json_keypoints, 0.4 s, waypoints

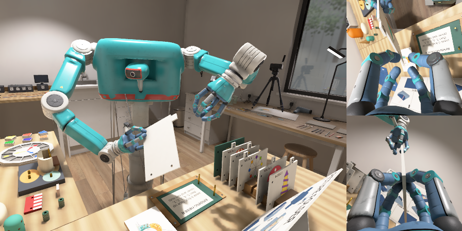R 440 8 210, 47 67 57, 85 -53 -8, 5, tips 0 -10 119, 9 0 119, 0 9 119, -10 0 119. L 536 175 313, -13 -56 -81, -76 59 -28, 22, tips 0 18 123, 17 0 122, 0 -18 122, -17 0 123. Base. Camera 1086 -28 477, -94 20 -29, 19 98 5
{"right": {"points": [383.5, -72.8, 142.0, 429.6, 14.7, 211.1, 451.1, 1.3, 209.1], "thumb": [0.0, -9.7, 119.0], "index": [8.7, 0.0, 118.9], "middle": [0.0, 9.2, 119.1], "ring": [-10.3, 0.0, 119.4]}, "left": {"points": [551.8, 242.5, 411.2, 519.7, 187.1, 307.6, 551.5, 162.5, 319.3], "thumb": [0.0, 17.6, 122.7], "index": [17.1, 0.0, 122.1], "middle": [0.0, -17.7, 122.2], "ring": [-17.4, 0.0, 122.7]}, "base": [0.0, 0.0, 0.000]}

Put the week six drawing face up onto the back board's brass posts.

{"right": {"points": [354.1, -81.7, 156.4, 428.2, -3.2, 209.9, 442.4, -11.4, 198.4], "thumb": [0.0, 3.9, 110.0], "index": [-12.9, 0.0, 102.8], "middle": [0.0, -13.6, 101.9], "ring": [13.6, 0.0, 102.1]}, "left": {"points": [557.2, 218.9, 382.9, 523.6, 193.4, 268.3, 547.6, 156.2, 278.6], "thumb": [0.0, 18.8, 123.6], "index": [19.9, 0.0, 123.5], "middle": [0.0, -18.7, 122.5], "ring": [-19.6, 0.0, 123.2]}, "base": [0.2, 0.0, 0.000]}
